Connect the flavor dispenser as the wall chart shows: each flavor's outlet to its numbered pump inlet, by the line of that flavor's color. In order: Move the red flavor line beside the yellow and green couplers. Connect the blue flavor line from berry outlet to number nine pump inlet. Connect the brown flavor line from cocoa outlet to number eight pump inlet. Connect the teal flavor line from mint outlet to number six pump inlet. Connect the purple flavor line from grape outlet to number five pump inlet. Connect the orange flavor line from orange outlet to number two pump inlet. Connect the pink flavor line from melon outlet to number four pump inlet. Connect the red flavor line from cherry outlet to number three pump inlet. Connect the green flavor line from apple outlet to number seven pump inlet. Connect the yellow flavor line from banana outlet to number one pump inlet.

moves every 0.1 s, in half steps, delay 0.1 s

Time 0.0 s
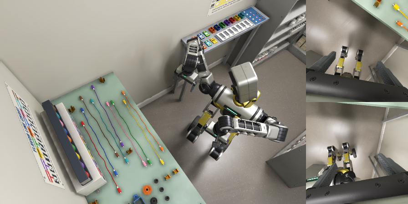C561 R555750418500600500422500563110e574729479 L590763340500600500422500563110e660728338

hold
R500498500 L500498500
R500490500e500490500 L500490500e500490500
R500480500e500478500 L500480500e500478500
R500470500e500468500 L500470500e500468500
R500462500e500462500 L500462500e500462500
R500454500e501456497 L500454500e498458501
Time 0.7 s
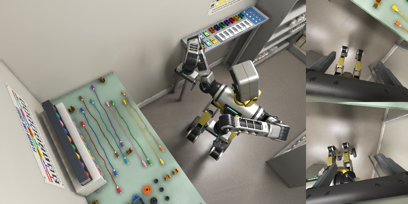C561 R555746418500600500422500563110e574725478 L590759340500600500422500563110e660724338

R500446500e502454495 L500446500e497458504
R500450500e501456497 L500450500e496460502
R500458500e500458500 L500458500e500460500
R500462500e500460500 L500462500e500458500
R500460500e500460500 L500460500e500458500
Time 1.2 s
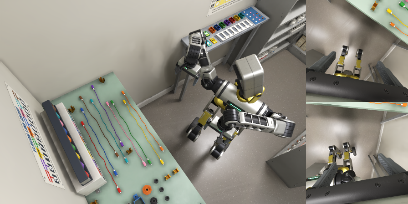C561 R555734418500600500422500563110e574713478 L590747340500600500422500563110e659712338

R500460500e498460501 L500460500e500458500
R500460500e500458500 L500460500e500458500
R500460500e500460500 L500460500e500458500
R500458500e500458500 L500458500e500460500
R500460500e500460500 L500460500e499460498
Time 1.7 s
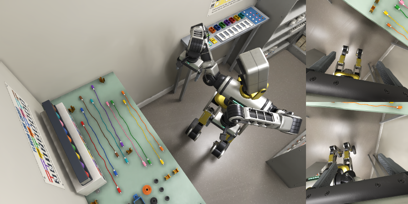C561 R555722418500600500422500563110e574702478 L590735340500600500422500563110e660701338

R500460500e500460500 L500460500e500460500
R500460500e500460500 L500460500e500460500
R500460500e500460500 L500460500e500460500
R500460500e500460500 L500460500e500460500
R500460500e500460500 L500460500e500460500
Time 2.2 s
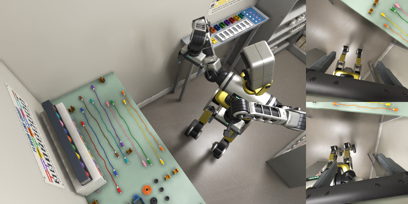C561 R555712418500600500422500563110e574691478 L590725340500600500422500563110e660690338

R500460500e500460500 L500460500e500460500
R500460500e500460500 L500460500e500460500
R500462500e500460500 L500462500e500460500
R500462500e500460500 L500462500e500460500
R500462500e500460500 L500460500e500460500
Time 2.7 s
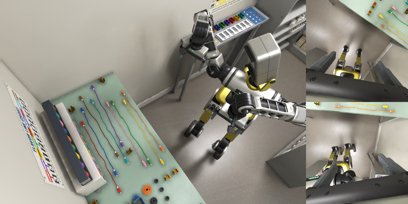C561 R555700418500600500422500563110e574680478 L590713340500600500422500563110e660679338

R500464500e499462503 L500464500e501460497
R500472500e497464506 L500472500e504460495
R500482500e497476504 L500482500e503472496
R500492500e498490501 Le502488499
hold
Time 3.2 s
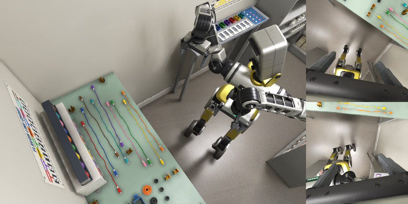C561 R555692418500600500422500563110e574671479 L590705340500600500422500563110e660669338

hold
hold
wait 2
L495500496498502501500
L493502490496506505500
L487506484493508508500
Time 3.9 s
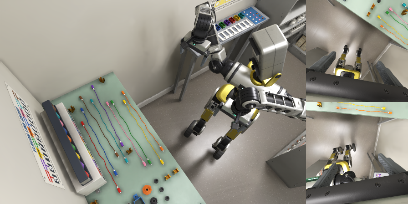C561 R555691418500600500422500563110e573671479 L590705340500600500422500563110e660669338

L484506479489510510500
L480508474486514512500
L473506469482518514500
L468506465481522515500
L466504461477526517500
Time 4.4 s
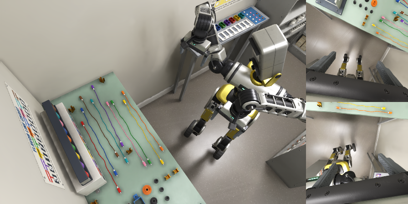C561 R555691418500600500422500563110e574671479 L585707334489599489430500572110e661670336

L462500457472530519500
L459496456467534519500e509508482
L454492456463538520500e507510478
L450486456458542520500
L447478460454546520500
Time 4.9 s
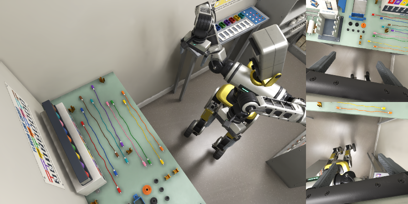C561 R556691418500600500422500563110e574671479 L576707324470591472450510586110e663672332

L445470468449552520500
L445462477445556520500e513512477
L444454489440558518500e514514475
L446448501432560517500e514514475
L450444517428562518500e517512476
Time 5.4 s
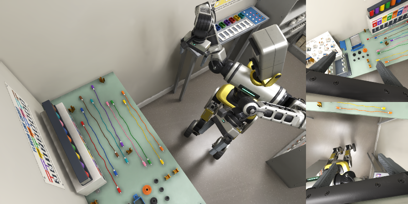C561 R555691418500600500422500563110e574671479 L560698315435562457492552585110e666674327

L459444526423558518500e517514477
L468446530422554519500e519514476
L478450541421554517500e521516475
L489456556416556517500e521516475
L499466571412556517500e521518475
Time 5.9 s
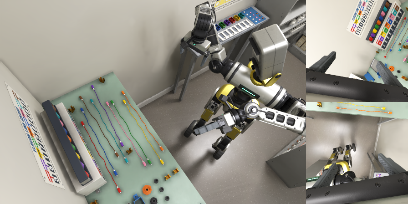C561 R555691418500600500422500563110e573671479 L550684322407521471514595527110e671678320

L510480583409554516500e521520475
L522494593407554517500e522522477
L531512590409552516500e522522477
L540530576412548517500e524520476
L546548566413546514500
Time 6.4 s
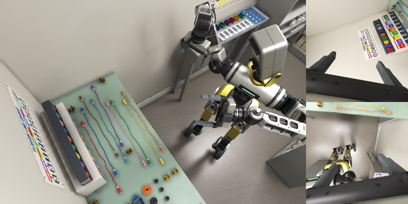C561 R555691418500600500422500563110e574671479 L553680344401499514491582443110e676683314

L553568558415546511500
L558580551415544511500
L562592540415544511500
L565602529416544508500e524522485
L567608517417544505500e524522485
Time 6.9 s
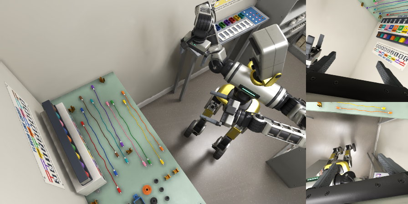C561 R555691418500600500422500563110e573671479 L568699359415516550452515413110e683688309

L570614504420544502500e525520487
L571614490421542501500e525520487
L570612474423540500500e526520489
L568606462425540499500e524518490
L565598452427538495500e520516492
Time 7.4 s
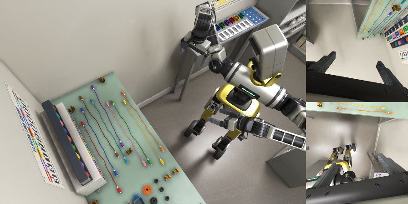C561 R555691418500600500422500563110e574671479 L587729359435554554424458450110e690694305

L561588443431536493500e523514492
L557580436434532494500e520516494
L552570432435530493500e520516494
L549558429439528491500e518514495
L546548428445524490500e519514497
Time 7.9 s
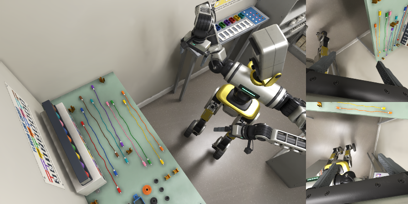C561 R555691418500600500422500563110e573671479 L603752343452584527415449510110e697699303

L541538431447522489500e516512496
L537528433451520489500e514512497
L533520438454516490500e514510497
L530514441459514490500e512510498
L527508448464512492500e509510500
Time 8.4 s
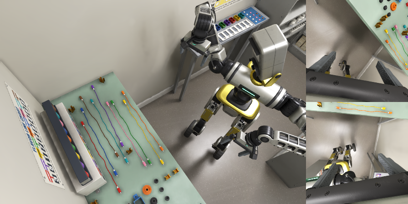C561 R555691418500600500422500563110e573671479 L614762325462592492417470547110e701703302

L523504454467510493500e511508499
L519502458471508493500e511504499
L517500464476506492500e509502500
L514498470479506495500e504508500
L511498478485504497500
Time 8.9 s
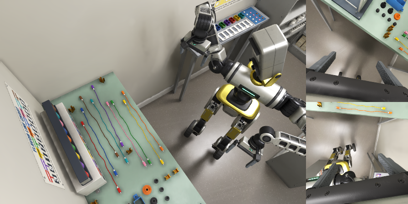C561 R555691418500600500422500563110e573671479 L620763313467589469421492560110e704705302

L508498485489502497500
L506498490492502497500
hold
hold
hold
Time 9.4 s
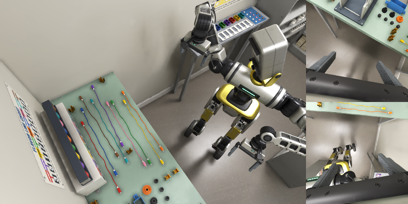C561 R555691418500600500422500563110e573671479 L622762309469587461422500563110e706705302

hold
R495502503500502500500
R489506508497506499500
R482510514496510500500
R476514519493514499500e499518523
R470520525493518499500e497524529
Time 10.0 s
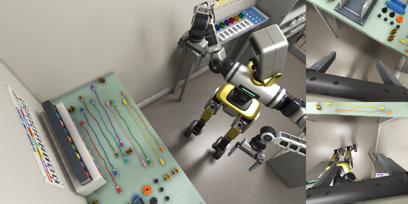C561 R553693420500600498426502567110e573673480 L622763309469587461422500563110e706705302

R465526528490520498500e493530533
R459534530490522498500e489538535
R456542532489524497500e487546536
R454550529488526495500e483552536
R452560525488526495500e480558535
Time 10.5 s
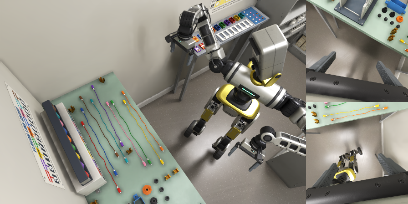C561 R542702428501599488441511580110e570682489 L622763309468587461422500563110e706706302

R454570520489524492500
R458576511489522492500
R461582498491520491500e469572519
R468586485492516493500e464574510
R473588471492514493500e462576500
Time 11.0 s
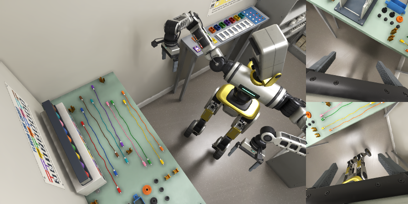C561 R531722430505597477460523589110e563700497 L622762309468587461422500563110e706705302

R480588454493510495500e458572488
R489586440495504496500e455568479
R499580426496500497500e451562467
R509572414496496500500e448556457
R517562408496494505500e450546447
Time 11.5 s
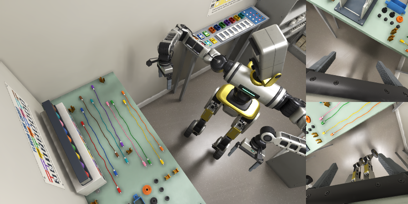C561 R528745415508595471466530589110e552719493 L622762309469587461422500563110e706706302

R526552403497490508500e452538439
R535544403498488510500e454526434 Le500498500
R541534402497486515500e459510431 Le500502500
R546524403497484520500e461500426
R549520413497482520500e468488426 Le500500500
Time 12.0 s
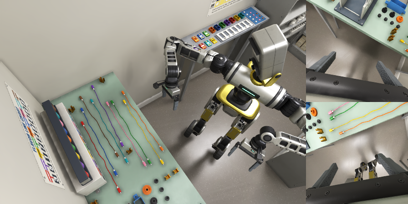C561 R536757389502595470454527584110e539728476 L622763309469587461422500563110e705705302

R549516425498482522500e476480433
R546510433496482522500e482472435 L500500500
R545508440496484522500e485470438
R542506451497484524500e491464444
R538506460496484522500e496462450
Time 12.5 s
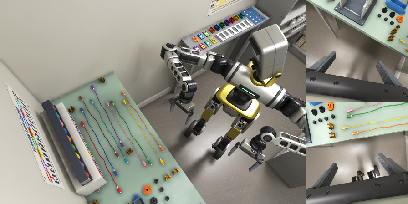C561 R549761370487594467436518575110e532722457 L622762309469587461422500563110e705705302

R531504468498486522500e499462455
R525504475499488519500e504458460
R521504480498488517500e506464468
R517502484498490517500e506468472
R512502489498492514500e506472477
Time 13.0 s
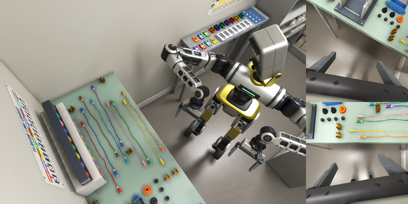C561 R556762362474589463425506566110e532711445 L622763309469587461422500563110e705706302

R509502491498494510500e507476483
R506502495499496507500e505484488
R504500498500498504500e504490491
R502500499
hold
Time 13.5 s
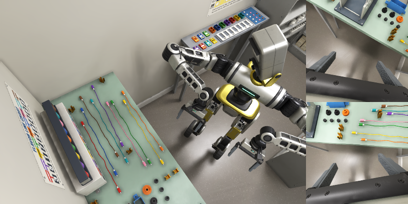C561 R558763361469587461422500563110e534706440 L622762309469587461422500563110e705706302

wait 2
B501500498
B502500491
B505500481
B508500471
R498500501 B511500462
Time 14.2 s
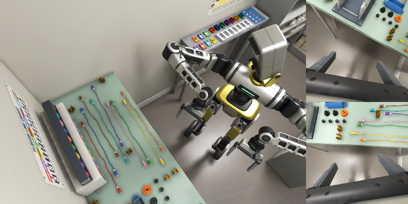C561 R557763362468587462424500564110e534706443 L620762309468587462423500564110e702706300

L497500499 B513499453
B515499445
R498500501 L496500502 B517499438
R498500501 B519499432
B520499427
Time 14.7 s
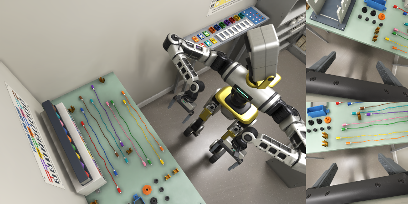C561 R543762377461587468437500578110e536706460 L594762312461587469437500578110e674705288

B521498423
B522498420
B523498419
B522499419
B522499421
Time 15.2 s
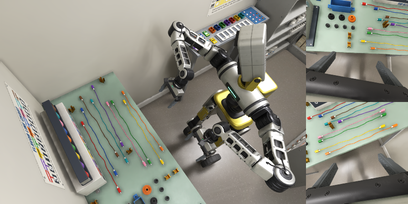C561 R527762403454587481463500593110e545706485 L558763327454587481462500593110e628705281

R501500502 B521499423
B520498427
B519498432
B517499438
B515500445
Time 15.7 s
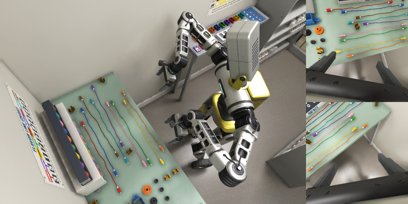C561 R521763433450587495490501599110e560706506 L529763350451587495490500599110e583705287

R501500497 B513500453
L502500499 B511499462
B508499471
B505500480
R501498497 B502500490
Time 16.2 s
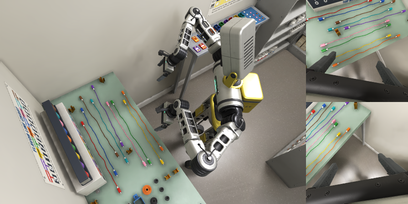C561 R520763449450587502506500600110e572706516 L516763367450587503505500600110e558705296

L501500497 B505500500
L501500497 B515500509
B529501516
B543501522
R495502498 B553501527
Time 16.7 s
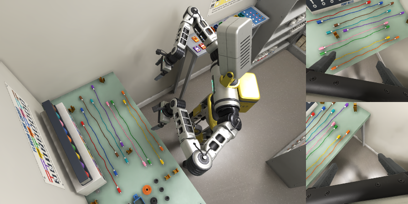C561 R514762449450586503506500600110e564706516 L510762367450587503506500600110e552706295

B559501531
B562502533
B562502533
B558502531
B550502527
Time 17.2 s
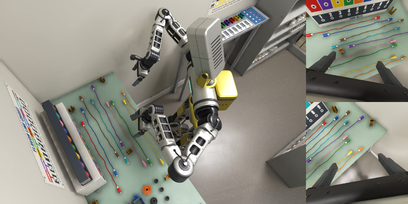C561 R477762437450587497494500600110e520706509 L482763355450587497494500600110e533706289

B540501522
B528500515
B514500508
R504500503
hold
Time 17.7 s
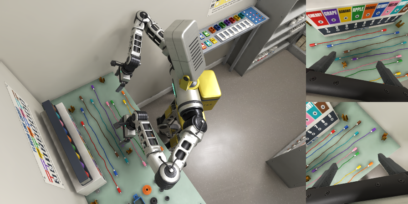C561 R456763427451587493487500599110e493706502 L467763346451587494487500599110e522706283

hold
hold
hold
hold
L502502499500498500493
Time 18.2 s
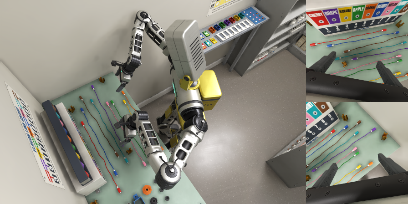C561 R456763427451587493487500599110e494706502 L467763346451587494487500599110e523706283

L505510497501492497500
L511520494501486493481
L517532489502478490500
L520538487503470489488
L522542486504468486500
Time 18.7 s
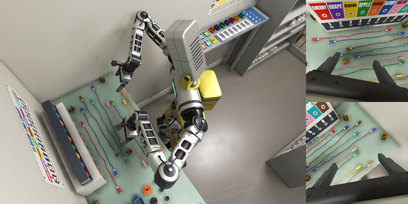C561 R456763427451587493487500599110e494706502 L469767344455589490477500597090e521706284

L522542486504468486487
L522542486505470488500
L522542486505470488487
L522544486507468487500
L523550488508470489492
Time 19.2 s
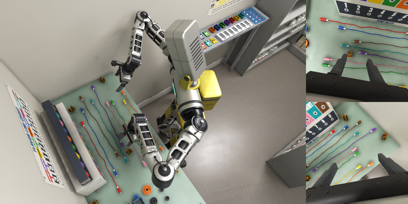C561 R456763427451587493487500599110e494706502 L475777341468593483452500588052e518711285

L519560488507474492500e496524497
L515568490505478493500e493526499
L509562495503488496500
L504550500
L501528502
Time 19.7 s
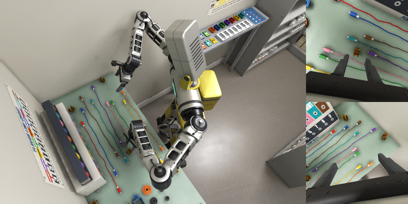C561 R456763427451587493487500599110e494706502 L480794338481597482432500573044e517718285

hold
hold
hold
hold
L494518492
L486538487
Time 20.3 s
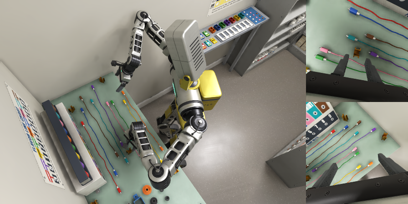C561 R456763427451587493487500599110e494706502 L480797338481597482432500573044e516720285

L489548488502502499500
L492546493
L495542496
L497538499
L500536500
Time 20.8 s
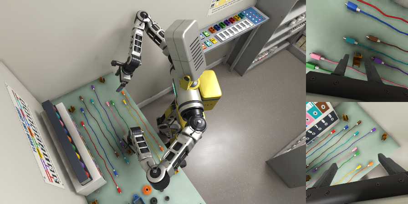C561 R456763427451587493487500599110e494706502 L477810336481597483433500574044e515726285

L501532502
L501520502
hold
hold
L500500500500500500460
